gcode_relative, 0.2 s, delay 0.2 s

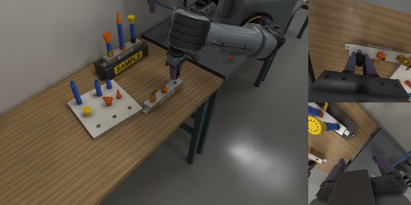R 380 -270 257, 0 0 -100, 0 -100 0, 94. L 307 83 84, 0 1 -100, 75 66 1, 25. Base. Camera 489 891 804, -7 -67 -74, -99 11 -1

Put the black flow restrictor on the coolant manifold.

T2 G91 G1 X-0.3 Y0.3 Z-0.7 A-0.1 B0.1 C0.2 S14.0
